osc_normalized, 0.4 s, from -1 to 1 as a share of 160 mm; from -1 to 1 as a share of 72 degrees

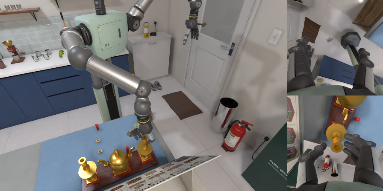R 656 -262 232, 0 0 -100, -100 1 0, 46, tips 0 -33 145, 23 32 146, 0 32 147, -23 31 147. L 455 472 516, 0 0 -100, 0 -100 0, 126, tips 0 76 145, 23 -74 147, 0 -74 147, -23 -74 147. Base. Camera 990 -592 906, -55 55 -63, 73 68 -3

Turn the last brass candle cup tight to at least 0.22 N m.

[-0.001, 0.004, 0.000, -0.001, 0.003, 0.029, 0.31, 0.000, 0.014, 0.000, 0.000, -0.004, 0.006, 0.000, -0.010, 0.000, 0.000, -0.016, 0.003, 0.000, 0.000, 0.000, 0.000, 0.000, 0.000, -1.00, 0.000, 0.000, 0.000, 0.000, 0.000, 0.000, 0.000, 0.000, 0.000, 0.000, 0.000, 0.000, 0.000, 0.000, 0.000]
